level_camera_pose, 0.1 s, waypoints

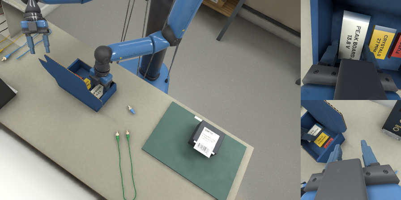R -384 784 589, 16 62 -77, -98 1 -20, 50. L -129 913 481, -14 97 -21, -83 0 55, 62. Base. Camera 1754, 12 89 43, 99 -13 0
R404696397516562423402501480050 L468728370486597479417500555062 B500500500

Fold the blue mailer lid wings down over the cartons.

L467713368486597478417500555062
